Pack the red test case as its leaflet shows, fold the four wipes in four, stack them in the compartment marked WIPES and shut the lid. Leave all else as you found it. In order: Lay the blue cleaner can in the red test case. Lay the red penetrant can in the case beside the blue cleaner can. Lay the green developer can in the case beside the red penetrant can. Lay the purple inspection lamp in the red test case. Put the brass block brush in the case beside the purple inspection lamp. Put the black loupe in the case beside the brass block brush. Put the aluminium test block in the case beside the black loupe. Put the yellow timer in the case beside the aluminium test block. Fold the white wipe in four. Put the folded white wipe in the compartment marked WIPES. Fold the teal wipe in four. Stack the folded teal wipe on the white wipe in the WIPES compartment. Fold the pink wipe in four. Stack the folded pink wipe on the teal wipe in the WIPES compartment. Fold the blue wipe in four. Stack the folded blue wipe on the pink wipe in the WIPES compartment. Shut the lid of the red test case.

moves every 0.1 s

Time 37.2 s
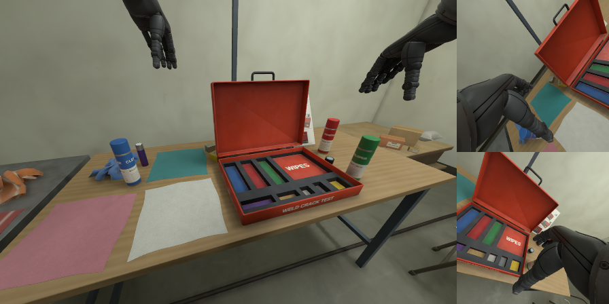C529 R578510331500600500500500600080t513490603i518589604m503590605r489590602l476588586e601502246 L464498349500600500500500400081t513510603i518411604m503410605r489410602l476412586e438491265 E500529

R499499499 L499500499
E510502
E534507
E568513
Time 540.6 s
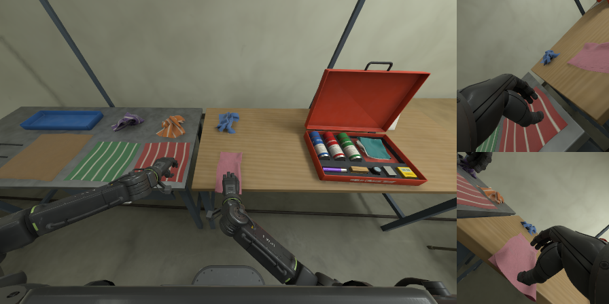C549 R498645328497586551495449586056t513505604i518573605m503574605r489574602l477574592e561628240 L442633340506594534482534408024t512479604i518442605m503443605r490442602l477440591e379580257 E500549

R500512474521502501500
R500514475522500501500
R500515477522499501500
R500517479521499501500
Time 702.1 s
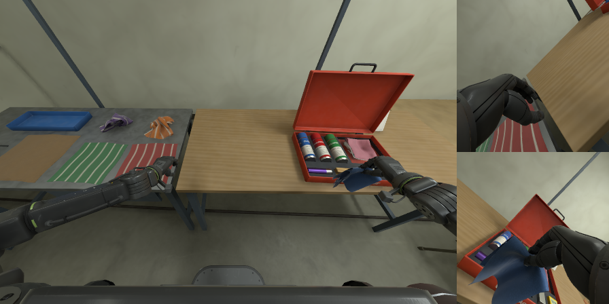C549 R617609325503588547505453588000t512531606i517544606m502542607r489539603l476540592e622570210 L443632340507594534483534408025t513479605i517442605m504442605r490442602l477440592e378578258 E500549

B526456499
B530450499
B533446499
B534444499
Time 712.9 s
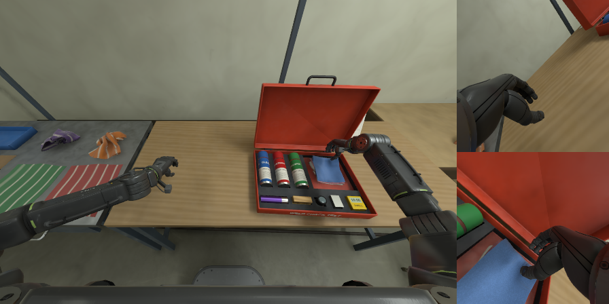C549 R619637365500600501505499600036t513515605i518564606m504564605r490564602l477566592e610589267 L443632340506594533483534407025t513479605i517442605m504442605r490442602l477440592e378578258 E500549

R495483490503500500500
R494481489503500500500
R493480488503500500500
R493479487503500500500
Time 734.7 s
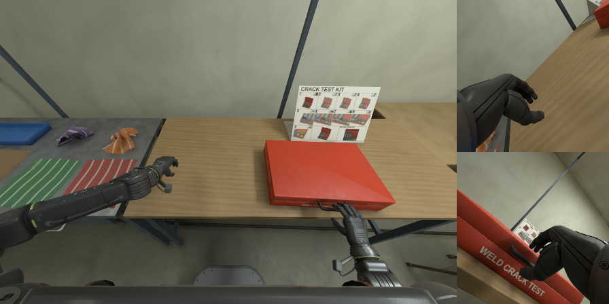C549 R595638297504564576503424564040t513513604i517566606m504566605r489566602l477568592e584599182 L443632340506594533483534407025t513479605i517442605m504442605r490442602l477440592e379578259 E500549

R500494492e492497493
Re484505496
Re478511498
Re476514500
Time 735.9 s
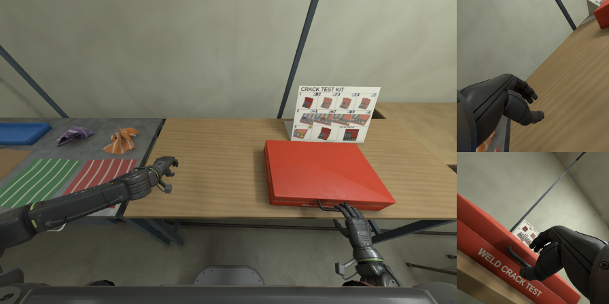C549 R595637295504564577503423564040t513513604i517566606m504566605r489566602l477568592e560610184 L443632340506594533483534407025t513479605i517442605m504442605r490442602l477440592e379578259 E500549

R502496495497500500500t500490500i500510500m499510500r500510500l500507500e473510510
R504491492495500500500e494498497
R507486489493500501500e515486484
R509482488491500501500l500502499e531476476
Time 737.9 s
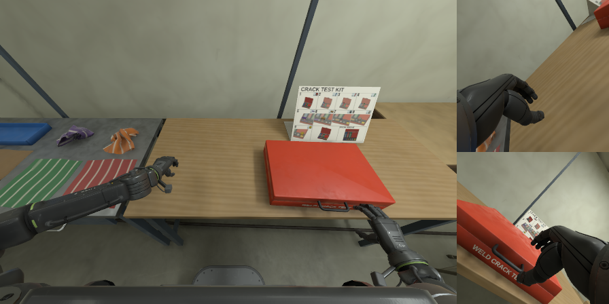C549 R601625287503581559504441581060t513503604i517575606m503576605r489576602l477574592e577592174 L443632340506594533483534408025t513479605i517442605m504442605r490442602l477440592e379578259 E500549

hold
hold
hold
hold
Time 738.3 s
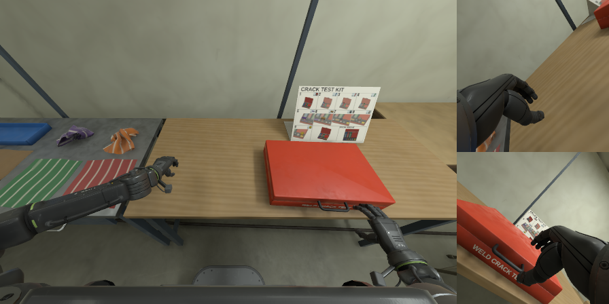C549 R601625287503581559504441581060t513503604i517575606m503576605r489576602l477574592e577593174 L443632340506594533483534407025t513479605i517442605m504442605r490442602l477440592e379578259 E500549

hold
hold
hold
hold
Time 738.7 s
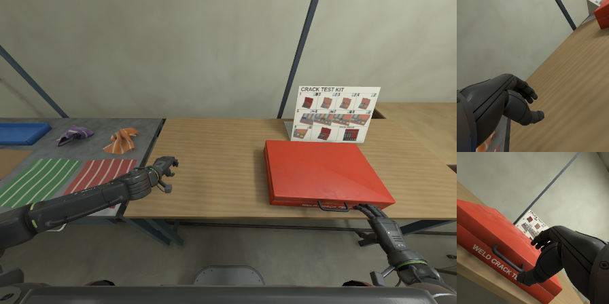C549 R601625287503581559504441581060t513503604i517575606m503576605r489576602l477574592e577593174 L443632340506594533483534407025t513479605i517442605m504442605r490442602l477440592e379578259 E500549

done
